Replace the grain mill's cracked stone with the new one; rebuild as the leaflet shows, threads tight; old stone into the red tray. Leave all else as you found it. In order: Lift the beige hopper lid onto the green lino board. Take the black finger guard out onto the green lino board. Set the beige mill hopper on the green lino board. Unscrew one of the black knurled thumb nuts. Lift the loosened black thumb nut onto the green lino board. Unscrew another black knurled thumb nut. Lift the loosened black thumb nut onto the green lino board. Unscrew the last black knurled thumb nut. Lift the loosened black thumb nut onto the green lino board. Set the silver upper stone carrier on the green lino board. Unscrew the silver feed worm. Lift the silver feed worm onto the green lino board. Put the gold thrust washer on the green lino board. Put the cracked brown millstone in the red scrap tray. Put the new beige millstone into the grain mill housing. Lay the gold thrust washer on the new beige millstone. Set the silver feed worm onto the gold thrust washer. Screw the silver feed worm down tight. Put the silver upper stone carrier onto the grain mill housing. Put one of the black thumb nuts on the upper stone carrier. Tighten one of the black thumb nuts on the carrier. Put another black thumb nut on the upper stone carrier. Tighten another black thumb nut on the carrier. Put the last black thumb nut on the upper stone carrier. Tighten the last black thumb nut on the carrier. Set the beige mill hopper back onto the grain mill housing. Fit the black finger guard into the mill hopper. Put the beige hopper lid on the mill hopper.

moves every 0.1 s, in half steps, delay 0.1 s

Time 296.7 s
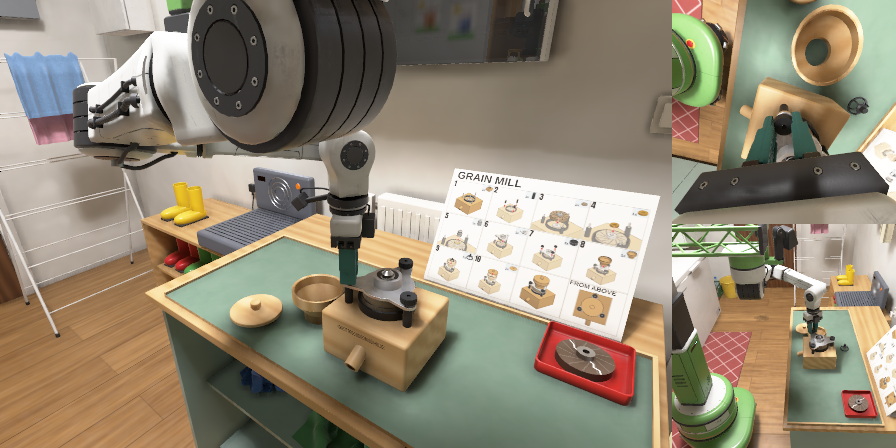C522 R502587399500600500536500593024e419509379

R499500498502614499500e532508529
R499500498502612499500
R499500498502614499500e528510527
R499500498502616499500e528508527
R499500498502616499500e526512525
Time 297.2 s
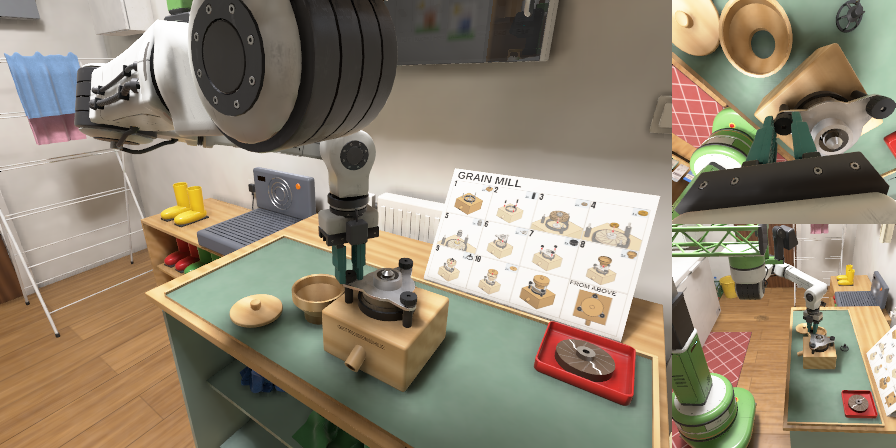C522 R502587399500600500599500515024e420506380

R499500498502604499500e528518524
R499500498502588499511
R499500498502558499500
hold
hold
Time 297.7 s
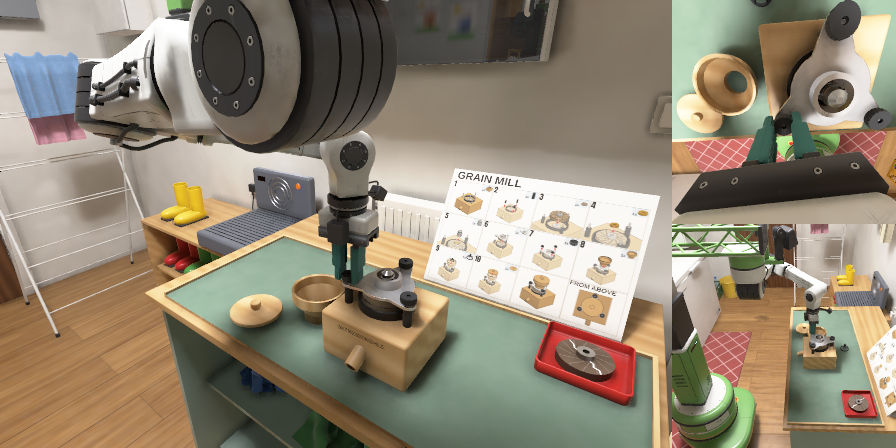C522 R502587399500600500583500444024e420504380

hold
R497500500500500500500
hold
hold
R499502498502470499500
